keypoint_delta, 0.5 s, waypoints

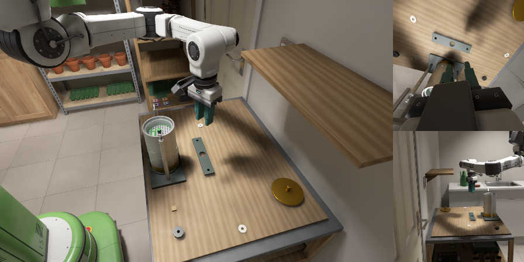R 18 423 526, 1 100 0, 70 -1 -72, 30. Base. Camera 658, -1 67 74, 100 2 0

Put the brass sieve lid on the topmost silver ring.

R506623497500500501499500500 B500500500
